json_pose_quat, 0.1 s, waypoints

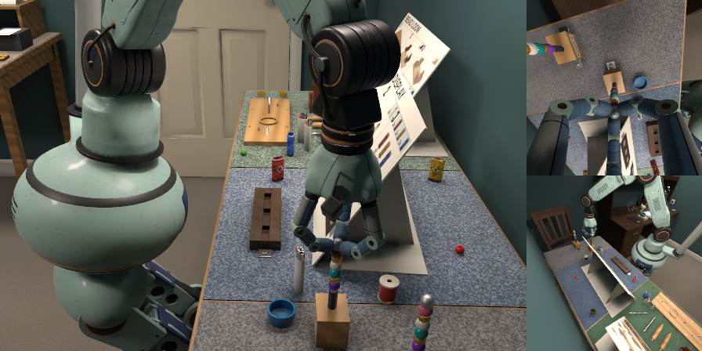R 169 -479 151, 0 0 -100, -41 91 0, 11, tips 0 -13 132, 12 6 132, -12 6 132. Base. Camera -106 -951 548, 30 83 -47, 94 -34 0
{"arm": {"position": [0.169, -0.479, 0.151], "rotation": [0.000, 0.208, -0.978, -0.001], "gripper": 0.011, "thumb": [0.000, -0.013, 0.132], "index": [0.012, 0.006, 0.132], "middle": [-0.012, 0.006, 0.132]}, "base": [0.000, 0.000, 0.000]}

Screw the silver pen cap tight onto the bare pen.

{"arm": {"rotation": [0.000, 0.241, -0.970, -0.002], "thumb": [0.000, -0.015, 0.132], "index": [0.013, 0.007, 0.132], "middle": [-0.014, 0.007, 0.132]}, "base": [-0.001, 0.000, 0.000]}
